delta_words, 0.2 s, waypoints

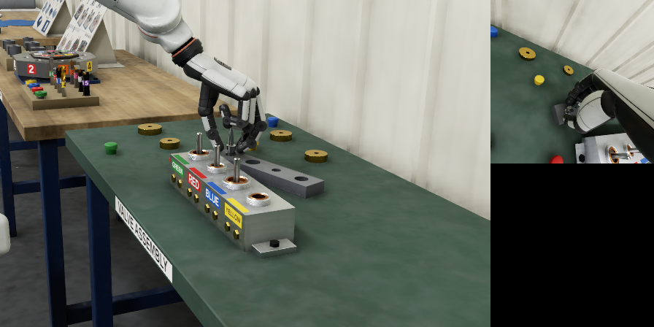R -18 376 1294, 3 100 0, 100 -3 2, 24, tips 22 43 177, 34 88 178, 9 88 178, -14 57 94, -31 56 84. Base. Camera 1275, 1 31 95, 100 -3 0

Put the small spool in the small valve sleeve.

R up 1 tipaway 0 close 8t500504500i500494500m500495500r500500500l500500500
